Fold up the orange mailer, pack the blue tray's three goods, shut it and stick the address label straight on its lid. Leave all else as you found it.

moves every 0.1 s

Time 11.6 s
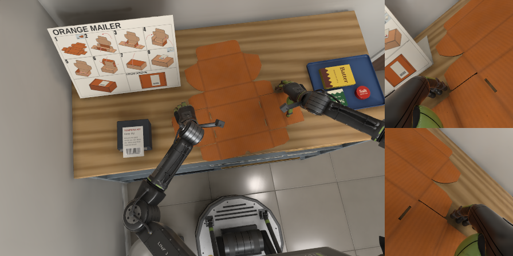C576 R598754341502600492476508597096t515485621i521609622m503608623r487610620l473604602e655671273 L501754316502600493524493403096t515515621i521391622m504391623r487390620l472393600e467706230

R501509498 L501508498
Rm501501501
Rm501501501l500503498 Lm500501501
hold
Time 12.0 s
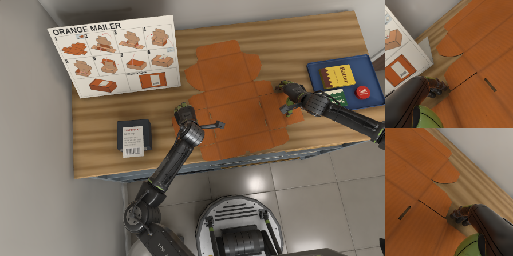C576 R598754341501600494477506597096t515485621i521609622m504608623r487610620l472607601e654672273 L501754316501600494524494403096t515515621i521391622m504391623r487390620l472393600e467707230

R502505495m501503501 L501505496
R503502490 L502502491e496497498
R506501484497501500500 L505501487497501499500m501502501
R511501476498502500500m500499502 L509500485497503499500m501505502
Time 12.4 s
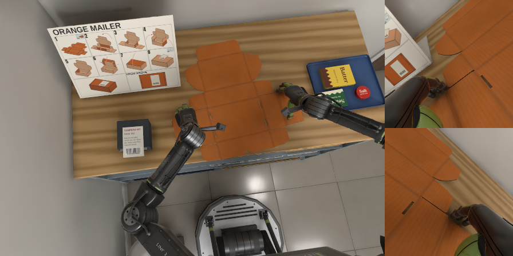C576 R600754337501600493477507597096t515485621i521609622m505615623r487610620l472608600e657671272 L502754314502600493523493403096t515515621i521391622m503386623r487390620l472393600e465706228

R516500470498504499500m499495502e520494491 L512500484498504499500m501506502
R518501469498505499500m499494502e518492491 L514501484498504500500m501507502
R517501470498505500500m499493502e519497490 L514501486498505500500
R516501471498505500500m499493501e518499490 L513501487498505500500m501506501
